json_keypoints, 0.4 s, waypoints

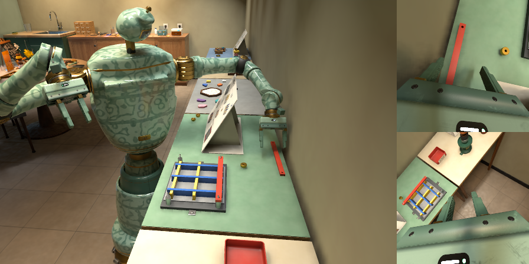R 504 -252 334, 61 20 -76, 31 -95 0, 40. L 487 488 61, 51 -27 -82, -48 -88 0, 86. Base. Camera 1297 -232 652, -82 36 -45, 42 91 -2
{"right": {"points": [429.9, -276.6, 425.1, 494.2, -223.3, 333.7, 513.1, -280.7, 333.5]}, "left": {"points": [426.0, 520.5, 159.4, 461.9, 441.2, 61.2, 512.4, 534.3, 61.6]}, "base": [0.0, 0.0, 0.000]}

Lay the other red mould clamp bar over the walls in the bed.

{"right": {"points": [429.9, -276.7, 424.8, 494.2, -223.5, 333.4, 513.0, -280.9, 333.2]}, "left": {"points": [420.8, 521.7, 113.3, 454.6, 440.6, 15.9, 507.8, 532.1, 15.8]}, "base": [0.0, 0.1, 0.000]}
